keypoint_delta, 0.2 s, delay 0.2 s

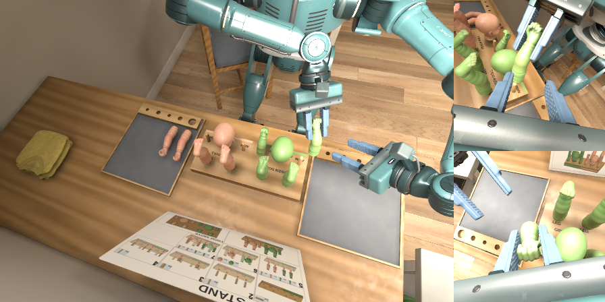R 186 542 308, 13 79 -60, -98 2 -19, 28. L 245 535 252, -54 50 68, 79 2 61, 46. Base. Camera 755, -8 90 44, 100 8 0

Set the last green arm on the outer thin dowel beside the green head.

R514506493436513504489512525 L500500500500500500500500500
